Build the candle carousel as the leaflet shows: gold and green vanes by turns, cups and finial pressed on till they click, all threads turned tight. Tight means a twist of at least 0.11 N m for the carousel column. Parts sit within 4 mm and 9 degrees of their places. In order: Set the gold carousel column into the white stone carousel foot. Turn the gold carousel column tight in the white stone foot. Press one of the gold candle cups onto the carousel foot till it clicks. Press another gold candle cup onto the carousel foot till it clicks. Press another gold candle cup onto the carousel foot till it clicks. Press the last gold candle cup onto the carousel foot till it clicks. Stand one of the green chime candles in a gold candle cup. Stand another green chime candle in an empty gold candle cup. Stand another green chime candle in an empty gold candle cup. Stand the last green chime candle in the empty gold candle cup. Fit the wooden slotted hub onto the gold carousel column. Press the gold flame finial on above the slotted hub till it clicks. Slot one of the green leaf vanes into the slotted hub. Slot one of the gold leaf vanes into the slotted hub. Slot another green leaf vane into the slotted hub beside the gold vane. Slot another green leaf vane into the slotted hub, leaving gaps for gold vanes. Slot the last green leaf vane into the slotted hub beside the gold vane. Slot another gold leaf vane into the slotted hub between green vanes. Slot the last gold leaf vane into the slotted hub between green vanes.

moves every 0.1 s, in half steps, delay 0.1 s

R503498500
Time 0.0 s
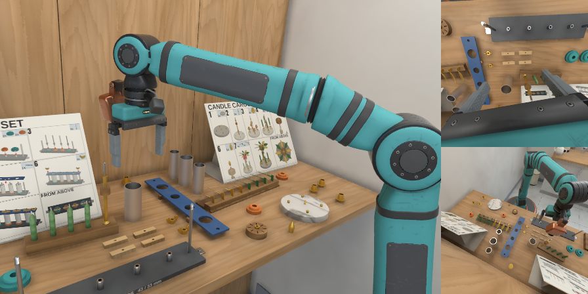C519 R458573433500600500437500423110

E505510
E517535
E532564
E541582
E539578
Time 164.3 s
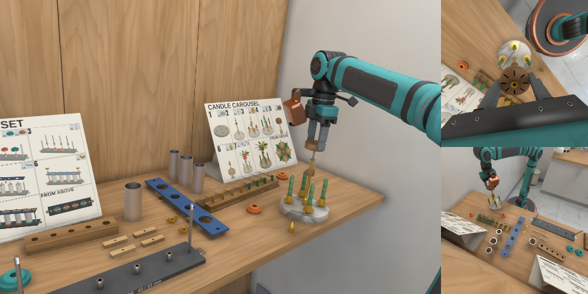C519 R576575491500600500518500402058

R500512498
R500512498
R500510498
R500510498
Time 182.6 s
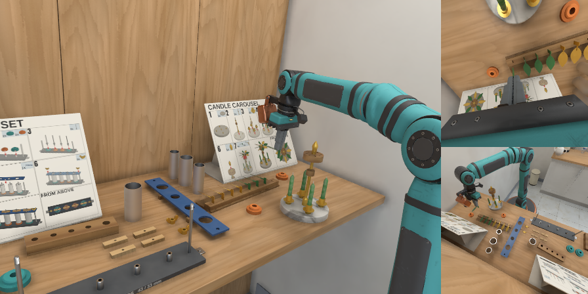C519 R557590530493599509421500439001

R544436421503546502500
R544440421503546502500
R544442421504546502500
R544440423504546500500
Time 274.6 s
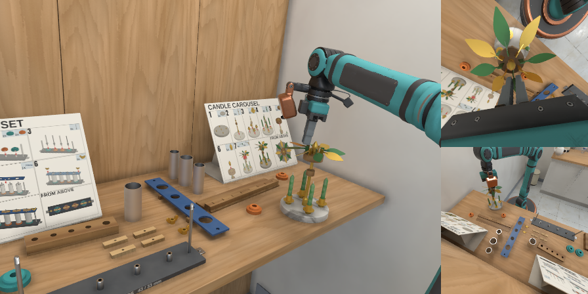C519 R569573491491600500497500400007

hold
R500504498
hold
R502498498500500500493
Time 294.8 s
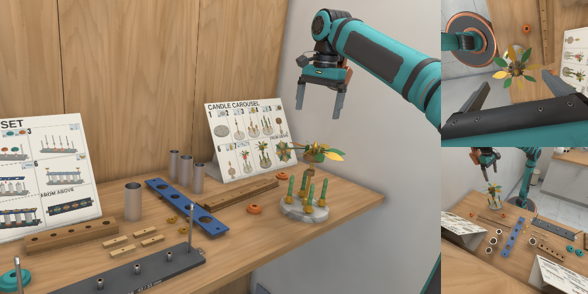C519 R571549487500600500432500573110

done
